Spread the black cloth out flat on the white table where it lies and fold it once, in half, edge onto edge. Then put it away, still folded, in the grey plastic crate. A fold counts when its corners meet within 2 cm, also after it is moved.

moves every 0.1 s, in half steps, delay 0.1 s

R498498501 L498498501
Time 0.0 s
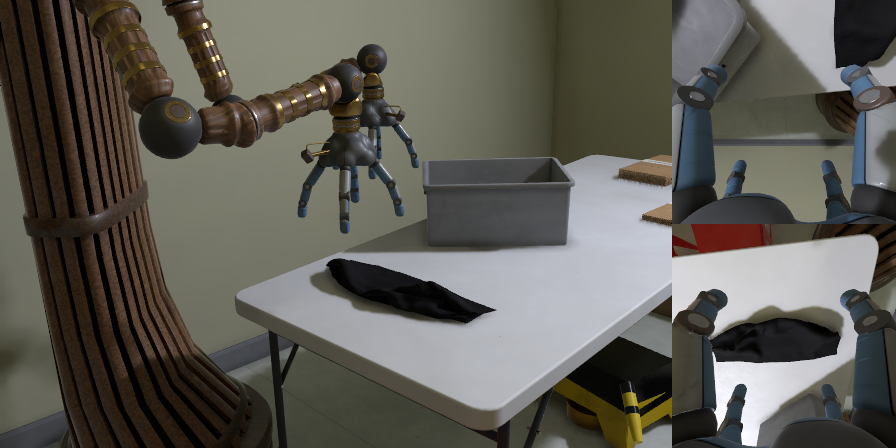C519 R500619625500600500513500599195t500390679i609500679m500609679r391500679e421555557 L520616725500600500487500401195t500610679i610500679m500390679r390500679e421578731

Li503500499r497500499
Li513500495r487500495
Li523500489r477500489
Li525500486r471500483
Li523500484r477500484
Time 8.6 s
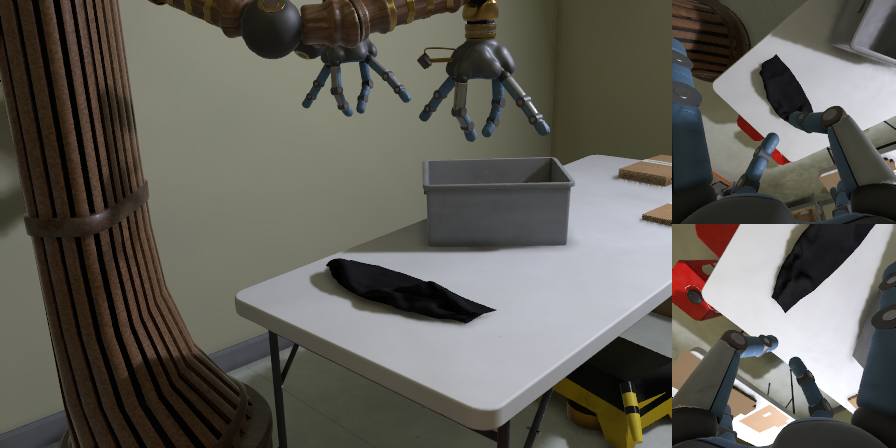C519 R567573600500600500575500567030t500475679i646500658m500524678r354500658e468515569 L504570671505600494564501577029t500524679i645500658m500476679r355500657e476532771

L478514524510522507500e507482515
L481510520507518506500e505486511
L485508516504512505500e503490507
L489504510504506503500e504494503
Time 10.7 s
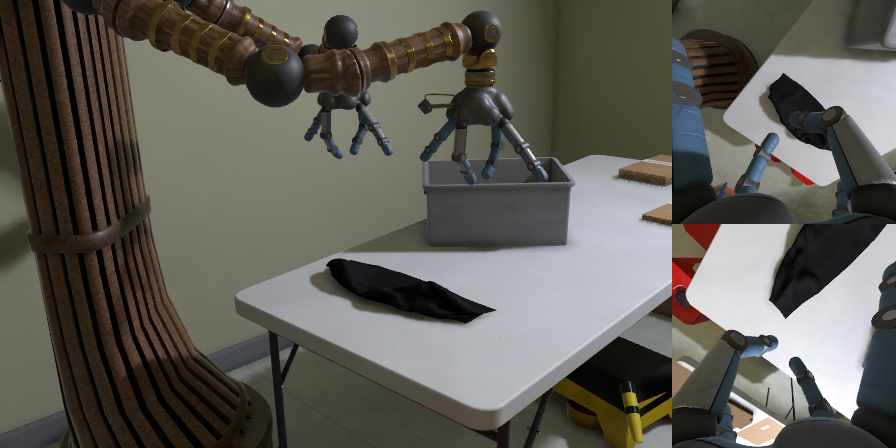C519 R567598600500600500575500567030t500475679i646500658m500524678r354500658e468539569 L500598677500600500575500567029t500524679i645500658m500476679r355500657e476554775

R496536500e505536506 L497538499e501538497
R498536501e506534508 L496536502e502538499
R498538501e506536508 L498538501e502540499
R496538502e505538506 L498538501e502540499
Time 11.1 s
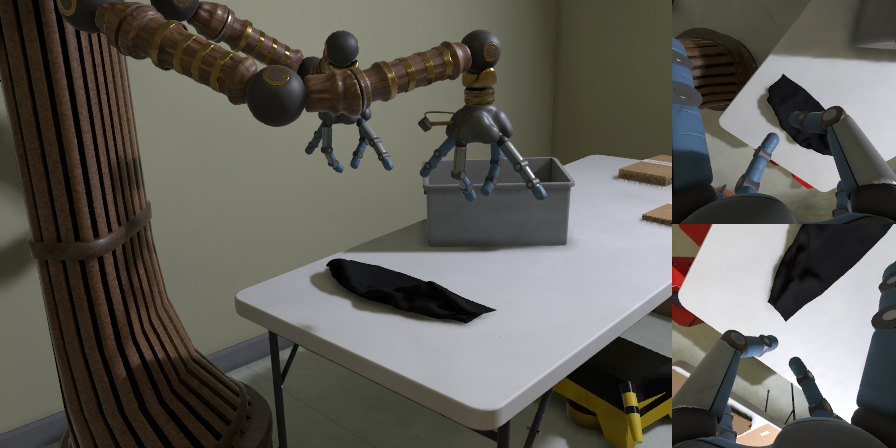C519 R567605600500600500575500567030t500475679i646500658m500524678r354500658e468546569 L500605676500600500575500567029t500524679i645500658m500476679r355500657e476560775

R498540501e505538506 L498540501e501540497
R497540499e506538508 L498540501e501540497
R496538500e505536506 L497538499e501540497
R496536502e505536506 L497538499e501540497
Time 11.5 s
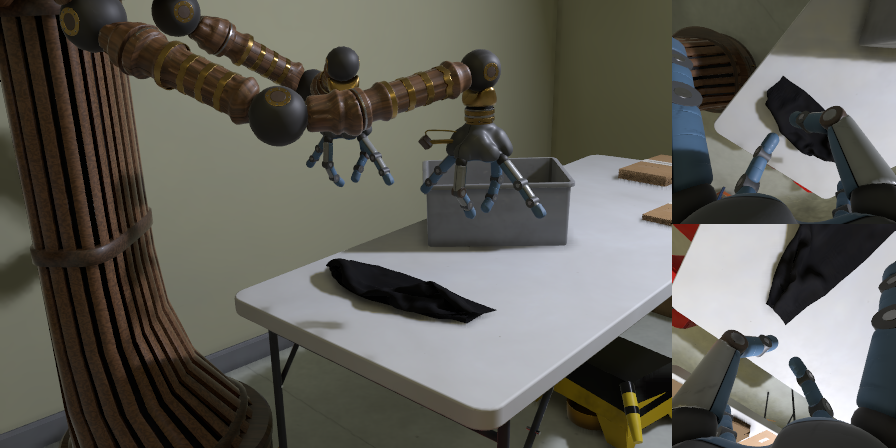C519 R567614600500600500575500567030t500475679i646500658m500524678r354500658e468555569 L500615677500600500575500567029t500524679i645500658m500476679r355500657e477569775

R498538501e506536508 L498540501e502540499
R498540501e506538508 L498540501e502540499
R498540501e505538506 L498540501e502540499
R498540501e505538506 L498542501e501542497
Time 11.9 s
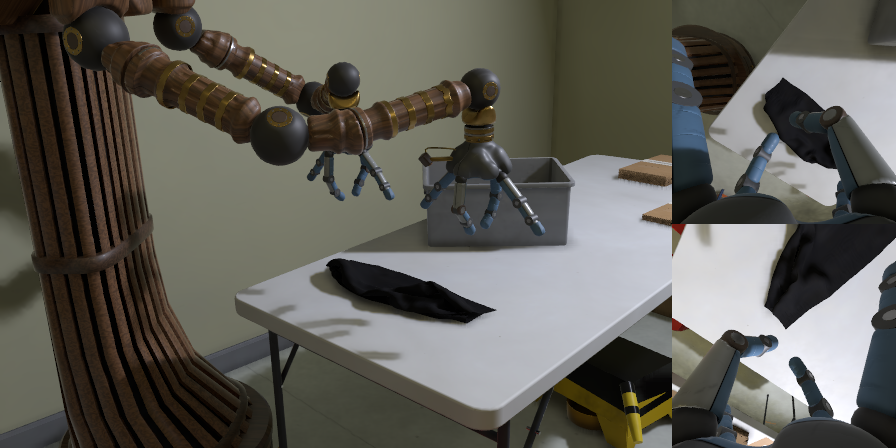C519 R567625600500600500575500567030t500475679i646500658m500524678r354500658e468567569 L500625676500600500575500567029t500524679i645500658m500476679r355500657e477581775

R497538499e505538506 L498540501e501542497
R497538499e505538506 L497538499e501540497
R496538502e503538507 L497538499e501540497
R496538502e505538506 L498540501e500540500
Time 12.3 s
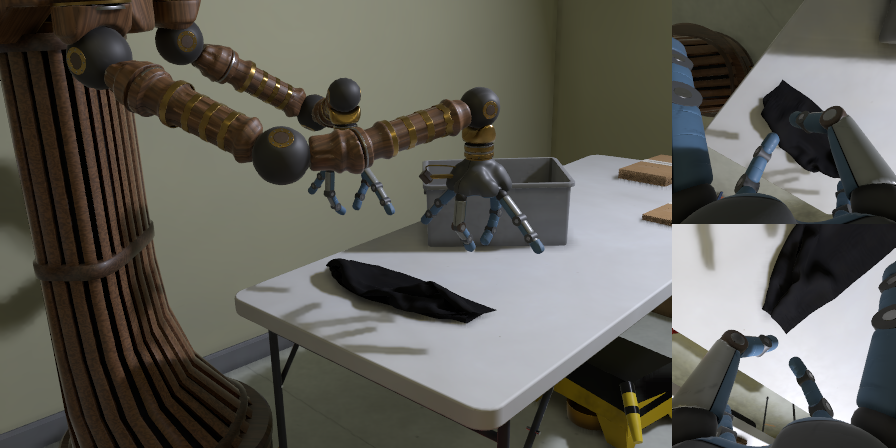C519 R567634600500600500575500567030t500475679i646500658m500524678r354500658e468576569 L500634676500600500575500567029t500524679i645500658m500476679r355500657e477590774

R498534501e505536506 L498536501e502538499
R498526501e507532506 L498526501e505534497
R498518501e506522504 L498516501e504524498
R497508499 L496510500
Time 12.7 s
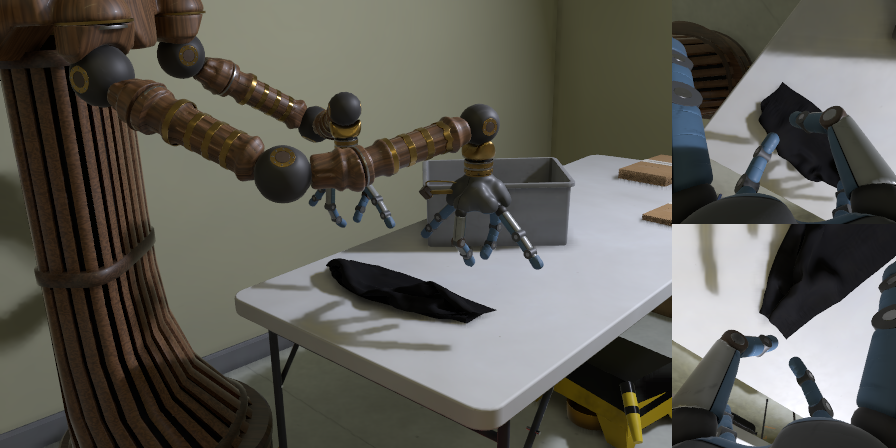C519 R567641600500600500575500567030t500475679i646500658m500524678r354500658e468582569 L500641676500600500575500567029t500524679i645500658m500476679r355500657e477596774

hold
L497500499
hold
hold
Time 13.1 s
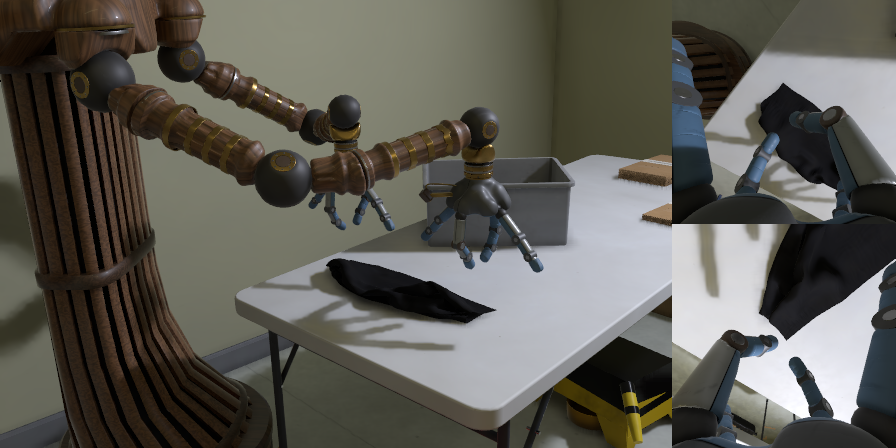C519 R567641600500600500575500567030t500475679i646500658m500524678r354500658e468583569 L500642676500600500575500567029t500524679i645500658m500476679r355500657e477598774

L498500501
R502508504501500497500 L502508504501500497500e504492503
R510524507504500494500 L508524507504500494500e511476510
R520542510507500490500 L517542512507500492500e522454514
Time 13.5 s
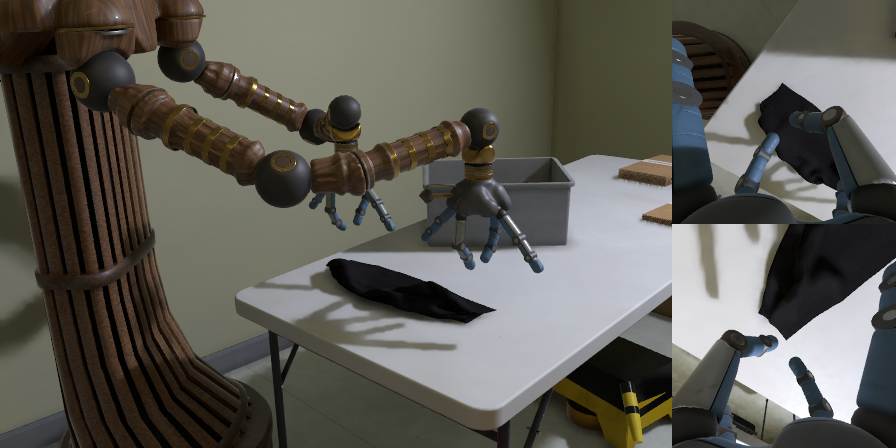C519 R568642601501600500575499567030t500475679i646500658m500524678r354500658e468584569 L500643677500600500575499567029t500524679i645500658m500476679r355500657e477597775

R529562515508500485500 L526560519510500489500e525450511
R533572518508500483500 L530568521511498486500e512476503
R529570515508500485500 L525566517509498487500e501504493
R520560510507500488500 L517558512508500489500e498512490
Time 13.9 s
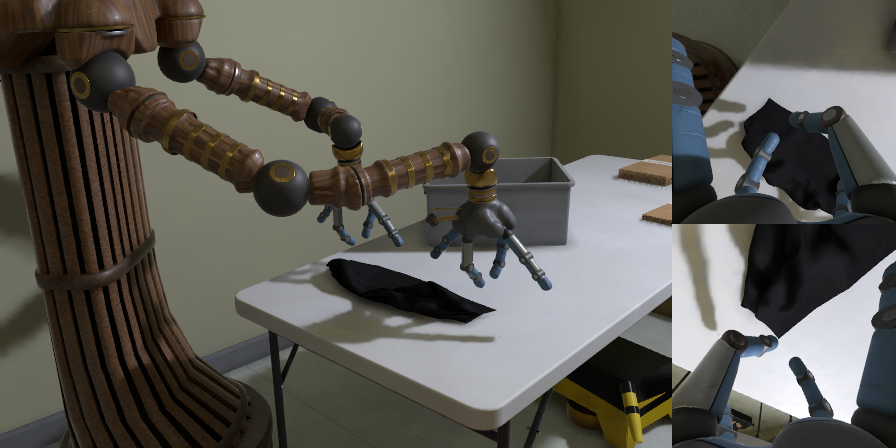C519 R575657604511599506574488566030t500475679i646500658m500524678r354500658e466591573 L507657681510599509573487567029t500524679i645500658m500476679r355500657e481590777

R509550505 L507550506
R502540504 L501540502
R498530501 L498530501
R497520508 L498520510
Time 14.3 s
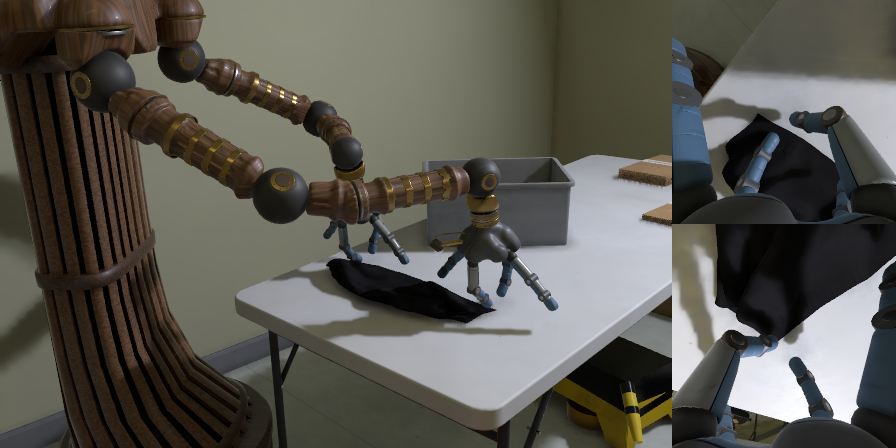C519 R578668606514599509573483566030t500475679i646500658m500524678r354500658e465594576 L509668682513598512573483566029t500524679i645500658m500476679r355500657e480593776

R496512524 L497512526m500498501
R495510542 L496508539m501495503
R493510552t500495503 L497506550m502492504
R493504552t500494503 L496500553m502491505
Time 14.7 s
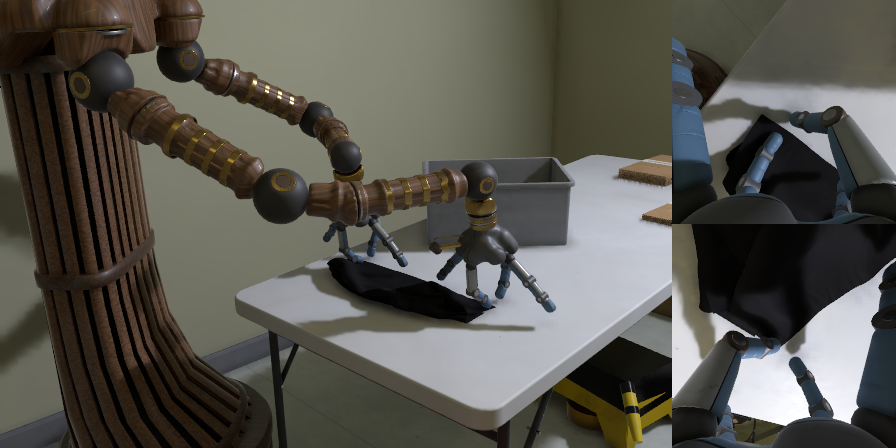C519 R577669610515599509573483566025t500479677i646500658m500524678r354500658e466594578 L508669686513599511573483566023t500524679i645500658m498481675r355500657e477593780

R493490543t500492504 L496488544m503489506
R491476524500500500500t500492504 L491474524499500503500m503489506
R486462498498500505500 L481460502496500506500
R479454474494498511500t500501499 L468454484493498508500m500501500
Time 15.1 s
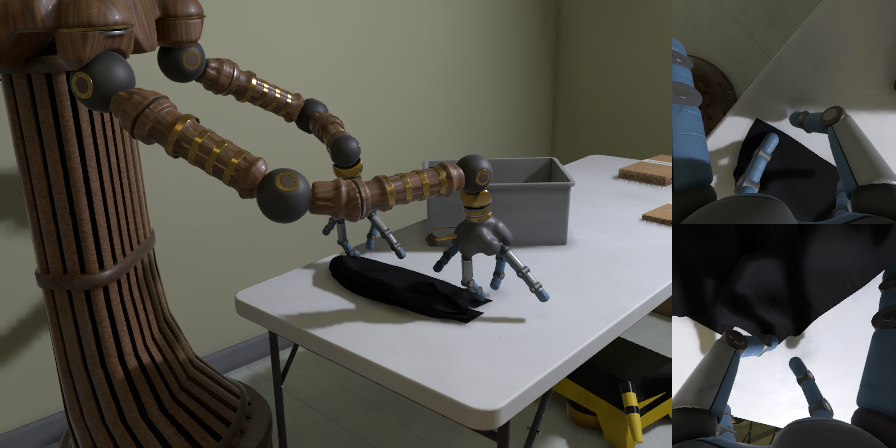C519 R577667618515599508573484566032t500473680i646500658m500524678r354500658e466595580 L508667695512599510573484566032t500524679i645500658m501472680r355500657e474591788

R472458460492500515500t500503498 L458460471488500512500m499504498
R473466457491500518500e518462496 L458468471487500515500m499505497
R479476468493500514500 L468476478491500513500
R486484480495500509500t500501500 L478486486495500509500
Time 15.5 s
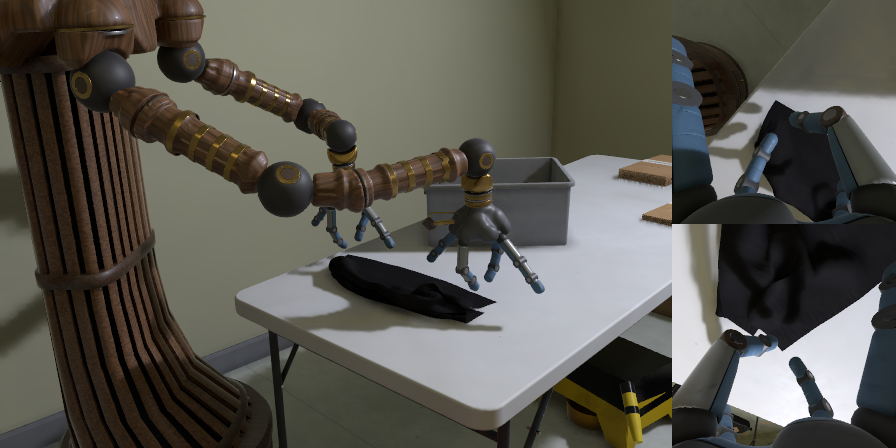C519 R571658610503600502574496567030t500474679i646500658m500524678r354500658e469589577 L499658689503600502574497567030t500524679i645500658m500474679r355500657e472592789

L490494493497500504500
hold
hold
hold
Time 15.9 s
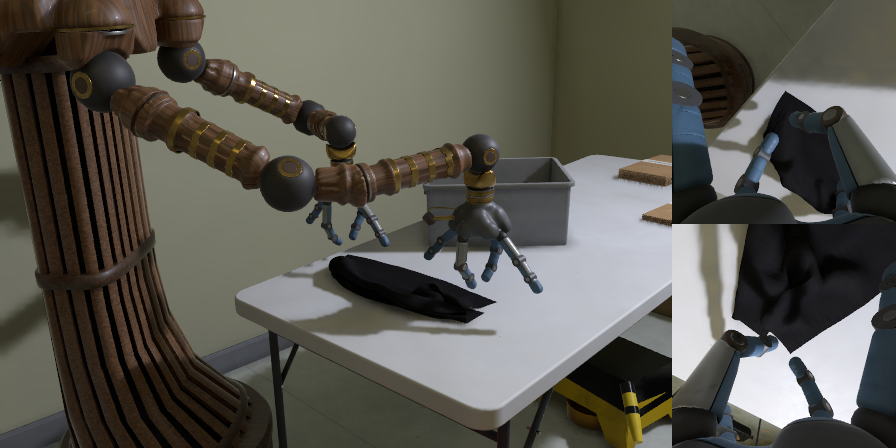C519 R570657608501600500574499567030t500475679i646500658m500524678r354500658e469588577 L497656688500600500574500567030t500525679i645500658m500475679r355500657e472593789

R507514501498498501500 L496516506500498500500
R517530503498496501500 L496532511500496500500
R516538506500496500500 L496542511500496500500
R510540502500498500500 L496544506e490512502
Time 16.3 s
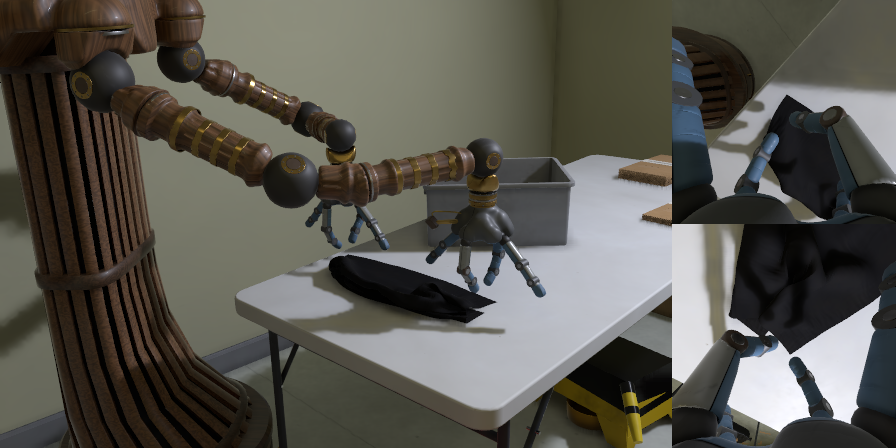C519 R572661609500600500573500568030t500475679i646500658m500524678r354500658e472587582 L497661690500600500573500569030t500525679i645500658m500475679r355500657e469595790

R503534501 L496534502
R498524501 L498524501
R496518500 L497518499
R497516499 L497516499
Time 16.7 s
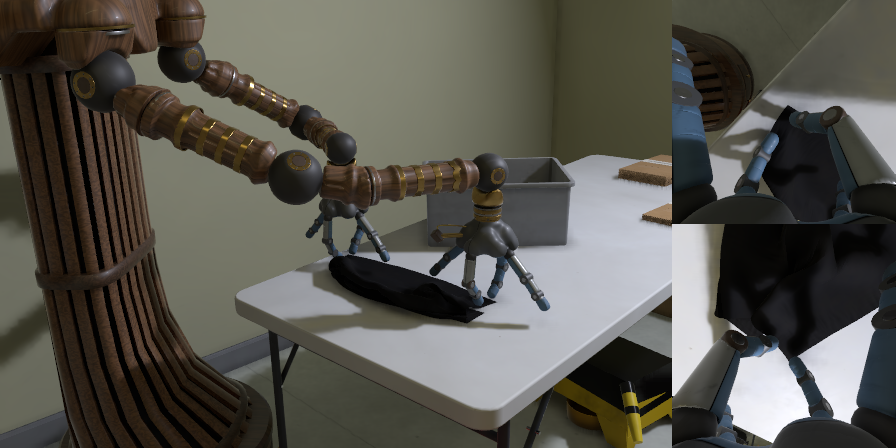C519 R574668609499600500572501569030t500475679i646500658m500524678r354500658e472588585 L496668690500600500572500569030t500525679i645500658m500475679r355500657e468597791

L498510501
R497508499 Lt500501501m500499501
Rm500502501 Lt500499500m500501500r500500501
Lt500497499i497500502m500505498r503500503
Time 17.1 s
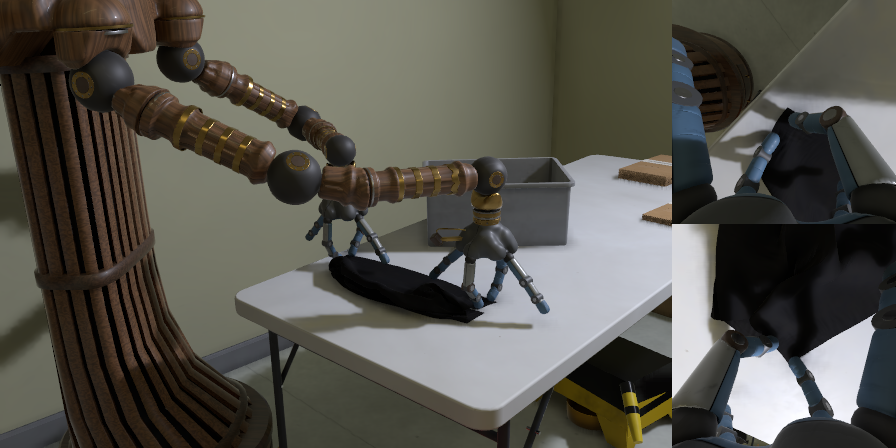C519 R574669609500600500572500569028t500476678i646500658m500523678r354500658e472588586 L496669690500600500573500569027t500523678i645500658m500477677r355500657e468597790

Rm499502502 Lt500496498i492500506m500507497r508500506
Rt500499501m499503502 Li490500508m500505498r508500506
Li493500506r508500506
Lt500502502m500499501r508500506
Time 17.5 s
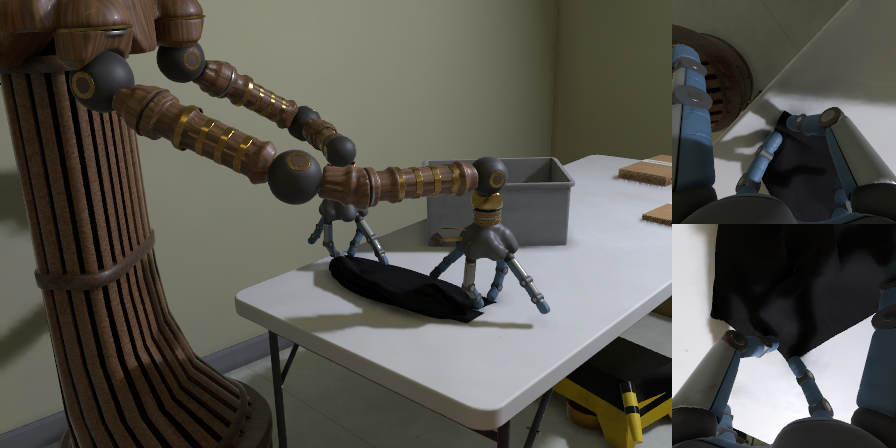C519 R574669609500600500572500569027t500476678i646500658m501523678r354500658e472588586 L496670690500600500572500569015t500518675i633500668m500483675r362500663e468597790

Lt500503502i501500499m500497502r508500505
Rt500504500m499498501 L499504498t500499500i502500498m500503499r507500505
R496510500500498500500m499497501 L499508498501498502500t500493497i499500500m500512494r507500504
Rt500504500 L500508496t500491496i495500503m500515492r507500504
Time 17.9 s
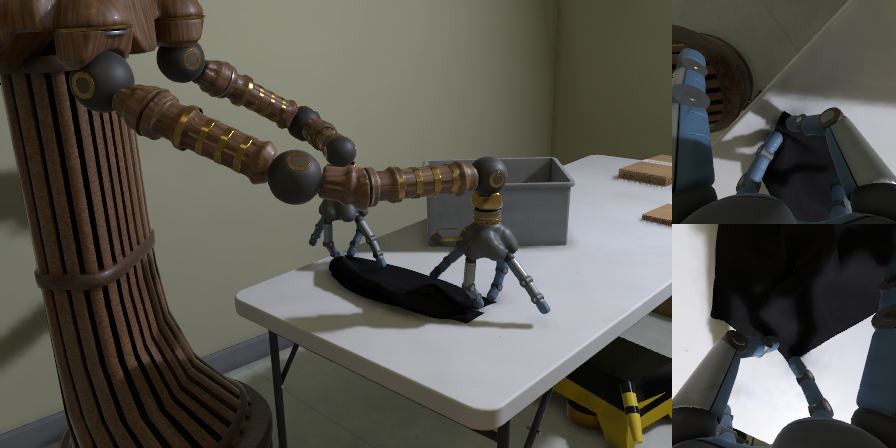C519 R574669609500600500572500569024t500478678i646500658m500522678r354500658e472588586 L496670690500600500572500569013t500517675i633500668m500484674r370500669e468598790

Rt500503501m500498501 Lt500493497i492500505r508500505
Rt500503501m500498502 Li492500505r507500504
Rt500503501m500498502 L497502499t500496498i493500504m500508495r507500504
Rt500503501m500498502 Li495500503r507500504
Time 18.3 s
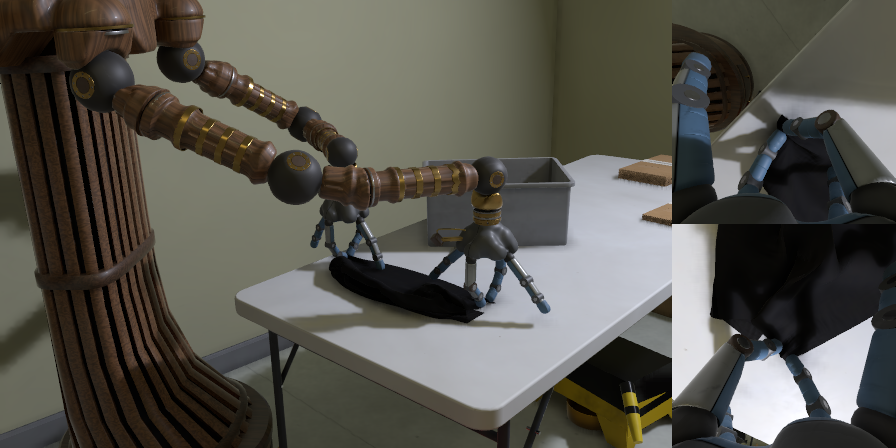C519 R574669609500600500572500570012t500484678i646500658m500516678r354500658e472588586 L497671690500600500572500570001t500511673i625500673m500491671r377500673e468598790

Rt500504501m500497501 Lt500495498i496500502m500509495r507500503
Rt500504501m500497501 Li497500501
Rt500504500m500497501
Rt500504500m500497501 Li497500501m500510495
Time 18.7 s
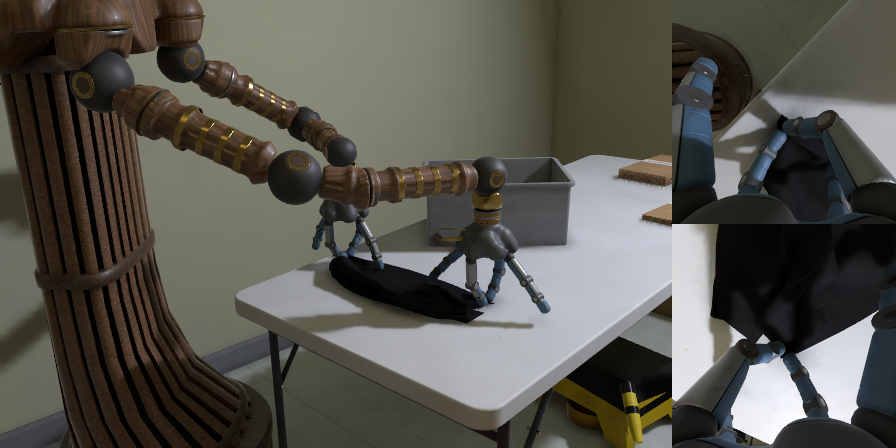C519 R574669609500600500572500570001t500490678i646500658m500511678r354500658e472588586 L497670690500600500572500570001t500511673i620500676m500491672r381500675e468598790

Rt500501500m500501500 Lt500494497i496500502
R493512499t500507496i497500502m500491495r503500502
Rt500514492i492500506m500482489r508500506 Lm500510494
Rt500517490i492500506m500476485r508500506 Li499500500
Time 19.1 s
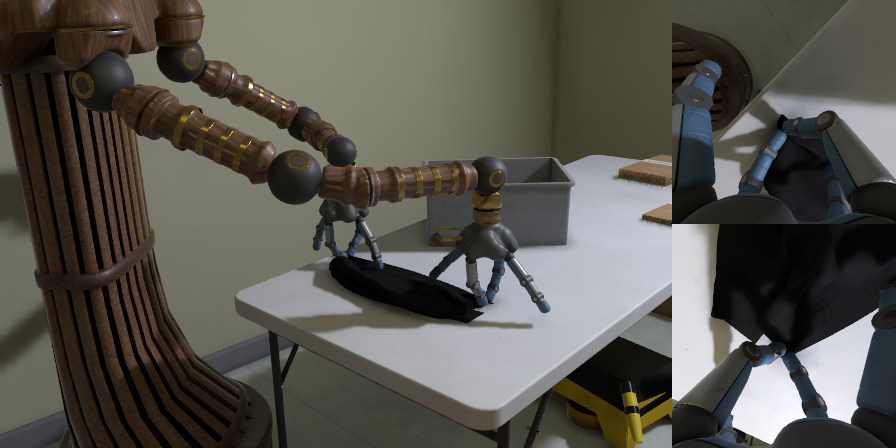C519 R574669609500600500572500570000t500491679i644500659m500510678r356500659e472588586 L497670690500600500572500570001t500511674i616500677m500491673r381500675e468598790

Ri492500506r508500506 Lt500493497
Ri492500506r508500506
Ri492500505r508500505
Ri492500505r508500505 Lm500512493
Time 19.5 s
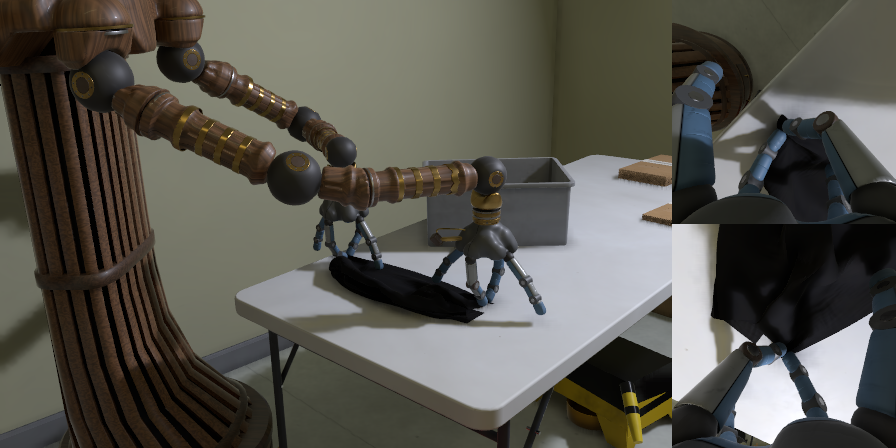C519 R574669609500600500572500570000t500491679i635500665m500510678r365500665e472588586 L497670690500600500572500570000t500511674i615500677m500491673r382500675e468598790

Ri492500505r508500505 Lt500493496
Ri493500504r507500504
Ri493500504r507500504
R496508500i493500504r507500504 L499502498
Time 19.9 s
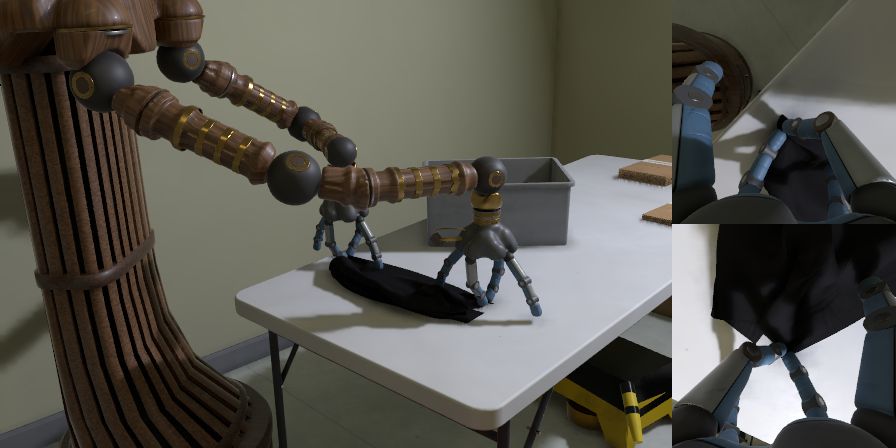C519 R574669609500600500572500570000t500491679i625500672m500510678r375500672e472588586 L497670690500600500572500570000t500511674i615500677m500491673r382500675e468598790

R496492500i494500503r506500503 L499484498
R494472501i494500503r506500503 L499464498
R494452501t500517489i495500502r505500502 L499448498
R494446501 L498444496
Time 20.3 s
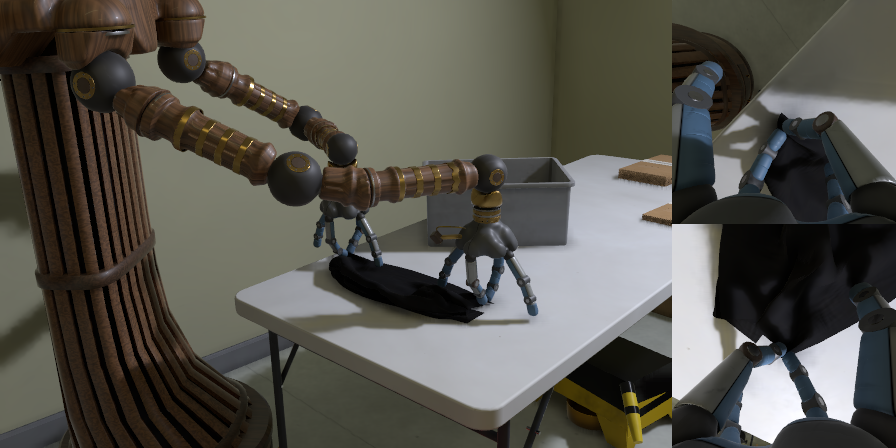C519 R573667610500600500572500570000t500491679i618500675m500510679r381500675e472588584 L497667690499600500572500570001t500511674i615500677m500491673r384500676e469596790

R496456500 L496454497
R498470501e509480500 L499468498
R498484501e508484503 L500484500
hold
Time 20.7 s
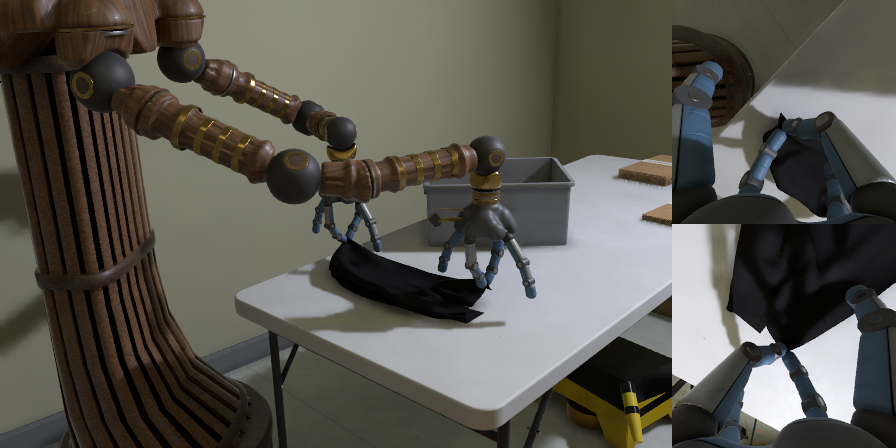C519 R573658610500600500572500570000t500491679i615500676m500510679r385500676e472585581 L497657689500600500572500570001t500511674i615500677m500491673r384500677e472593790

hold
hold
hold
R496478500 L497478499
R496456500 L499458498
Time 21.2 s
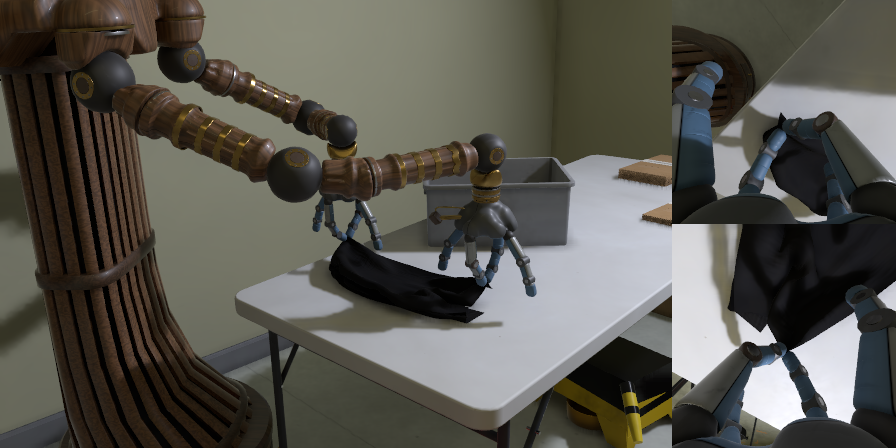C519 R573655610500600500572501570000t500491679i615500676m500510679r385500676e472585581 L497655689499600500572500570001t500511674i615500677m500491673r384500677e472592790

R495442498 L498446496
R494438496 L496442495e529450500
R489436492 L492440488e539430497
R484438485 L487438482e534446488
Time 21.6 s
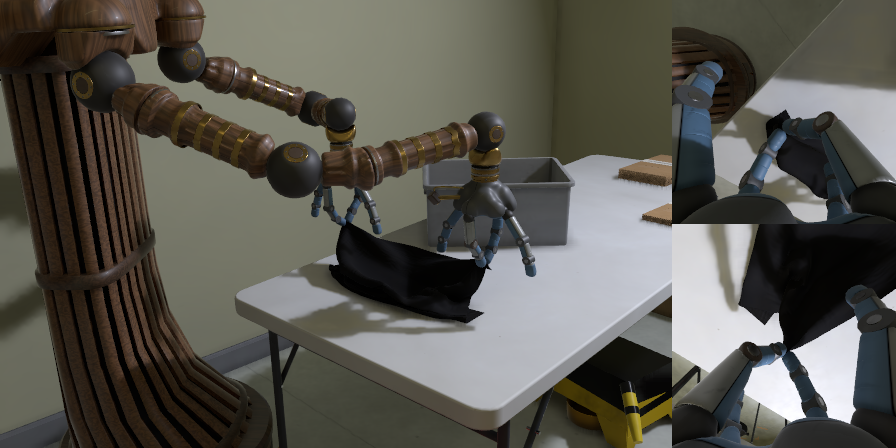C519 R572644609500600500572500570000t500491679i615500676m500510679r385500676e473582578 L497644689500600500572500570001t500511674i615500677m500491673r384500677e476586790

R476436472 L477434473e537442480
R469428462 L468430464500500500500e545428473
R462422456 L462424456e543440460
R458420453e485468445 L460420452e538460449
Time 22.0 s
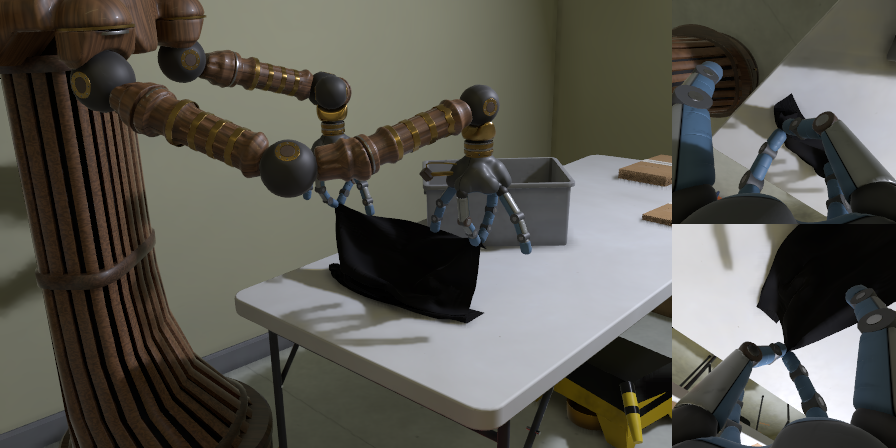C519 R567629603500600500572500570000t500491679i615500676m500510679r385500676e470579570 L491629682500600500572500570001t500511674i615500677m500491673r384500677e485571786

R460416452e486442432 L460418452e533464443
R459414451e483422426 L460418452e533460443
R459416451e480408428 L460418452
R457418450e474404430 L457420451500502500500
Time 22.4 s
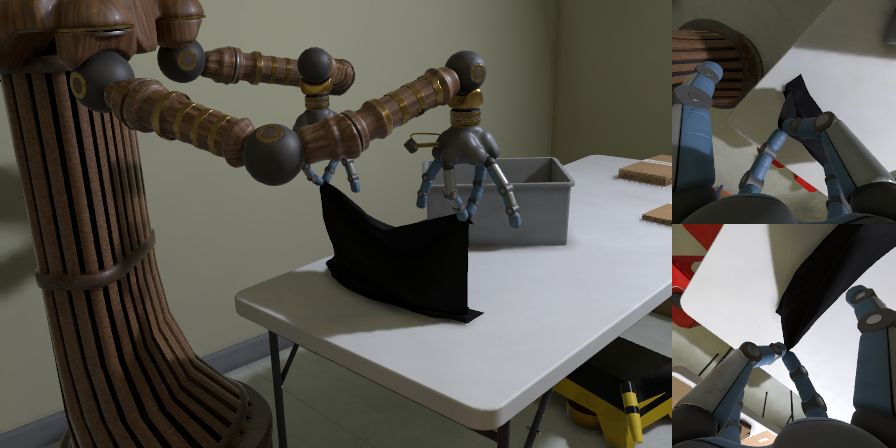C519 R558611592501600499572500570000t500491679i615500676m500510679r385500677e466568554 L483611671500600500572500570001t500511674i615500677m500491673r384500677e493561774

R456418448503502501500e469398433 L457422450
R455420446e462396438 L454424449
R451424443 L452428445
R449428442 L451432441
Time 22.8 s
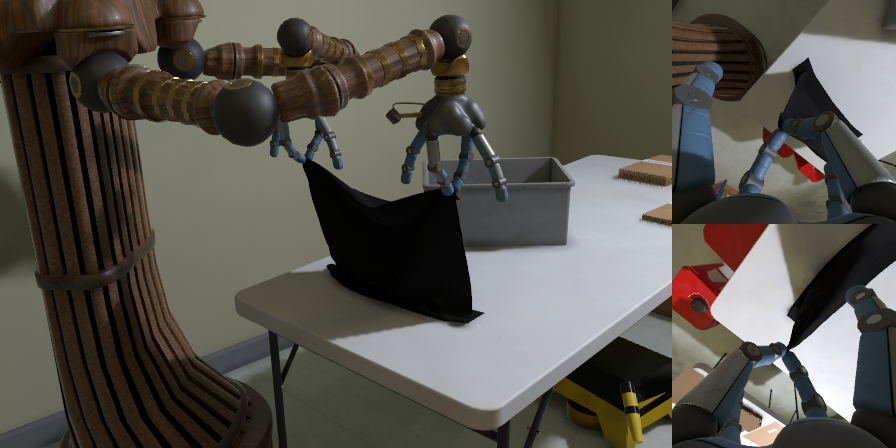C519 R547591579501600500572500569000t500491679i615500677m500510679r385500677e455544535 L472591658501600500572499569001t500511674i615500677m500491673r384500677e501547753

R449434438 L448436440
R448438436e438386452 L447440439
R443444434e432378452 L444446436
R435440427e431424457 L441450435e497446413
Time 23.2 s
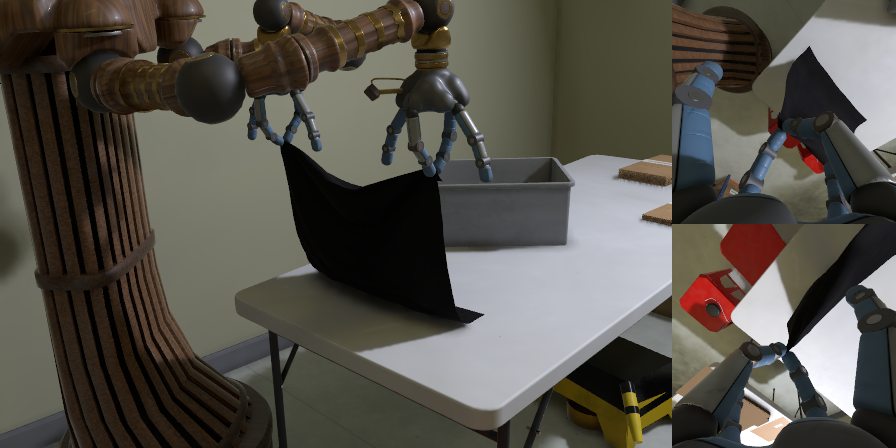C519 R538580567501600500572500569000t500491679i615500677m500510679r385500677e446534527 L462579645501600501572499569001t500511674i615500677m500491673r384500677e503539738

R437448426e434454462 L439454431e490420421
R439458427e433450470 L438460429e483402426
R438462429e434464471 L438464429e475408428
R439464431e440482475 L439464431e474440421
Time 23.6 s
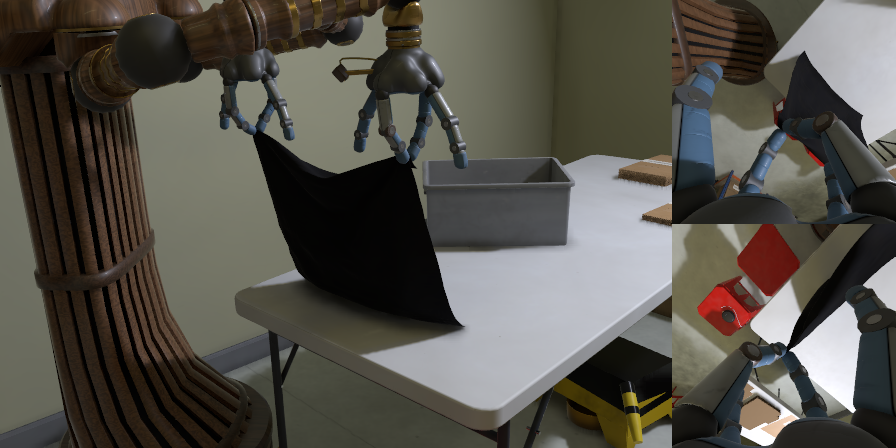C519 R522569548501600500572499569000t500491679i615500677m500510679r385500677e424517516 L447569627501600501572499569001t500511674i615500677m500491673r384500677e499516714

R446466437e449490480 L447468439m500512492e476468425
R454472449e454476486 L456474448
R465478463e463460495 L467480462
R476482476e478470499 L476486478
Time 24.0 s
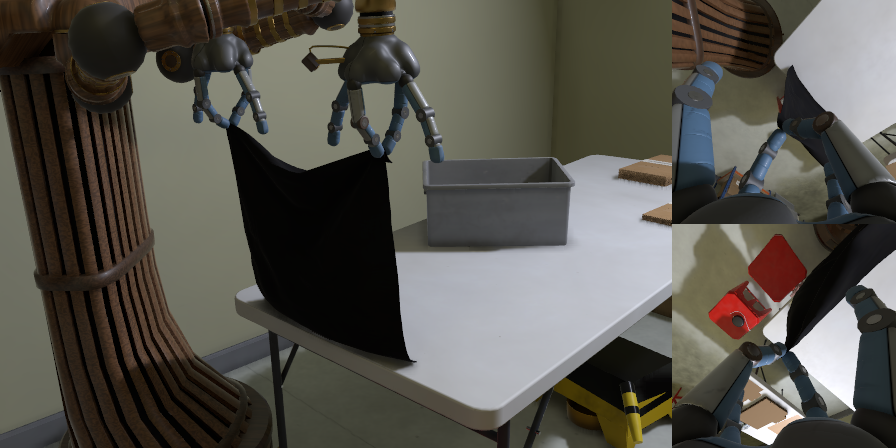C519 R513564536501600501572499569000t500491679i615500677m500510679r385500677e414514512 L438563616500600501572499569001t500511674i615500677m500491673r384500677e494511702

R489490490 L488492493
hold
hold
hold
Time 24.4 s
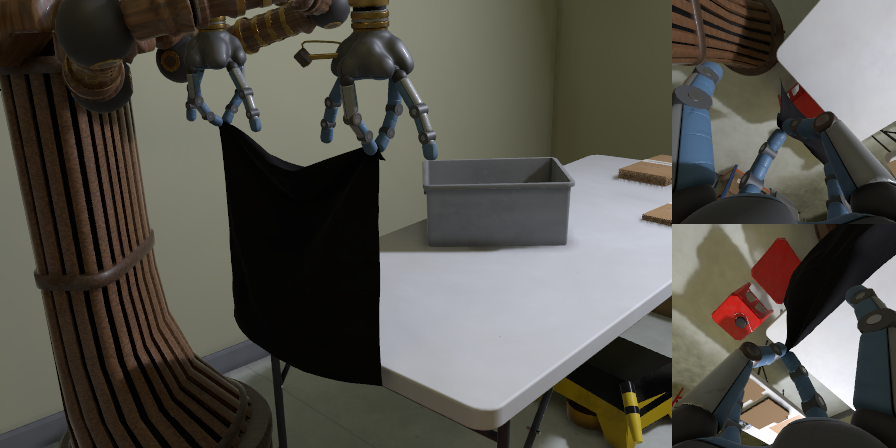C519 R511562534500600500572500569000t500491679i615500677m500510679r385500677e410510512 L436562613500600501572499569001t500511674i615500677m500491673r384500677e493509698

hold
hold
hold
hold
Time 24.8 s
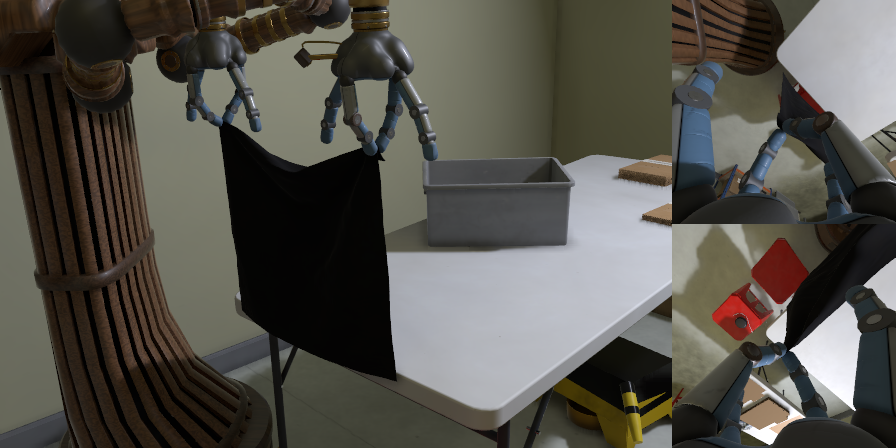C519 R511562534500600500572500569000t500491679i615500677m500510679r385500677e410510512 L436562613500600500572500569001t500511674i615500677m500491673r384500677e493509698

R497498504
hold
hold
L496498502
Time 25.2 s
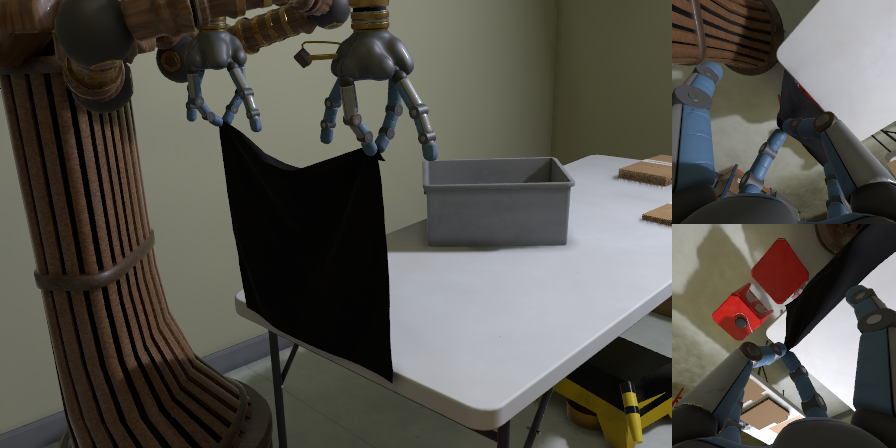C519 R511562534500600500572500569000t500491679i615500677m500510679r385500677e410510512 L436562613500600500572500569001t500511674i615500677m500491673r384500677e493509698

hold
hold
hold
hold
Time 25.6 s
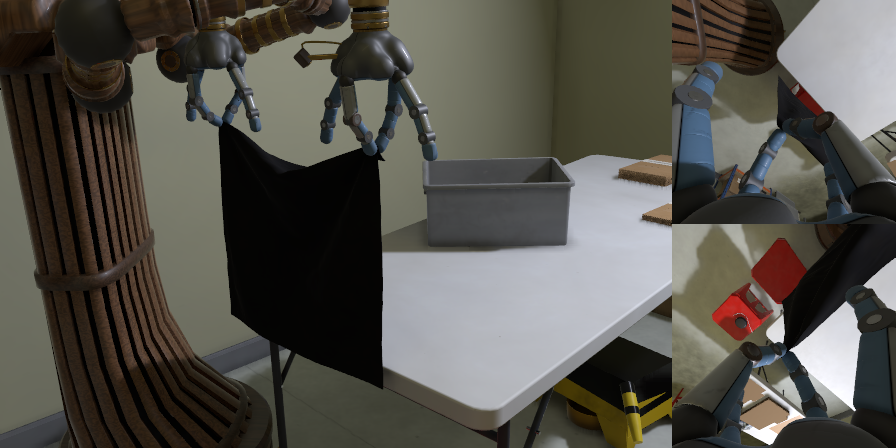C519 R511562534500600500572500569000t500491679i615500677m500510679r385500677e410510512 L436562613500600500572500569001t500511674i615500677m500491673r384500677e493509698

hold
R509512514 L509516514
R523532527 L523534527
R538550540 L538550540
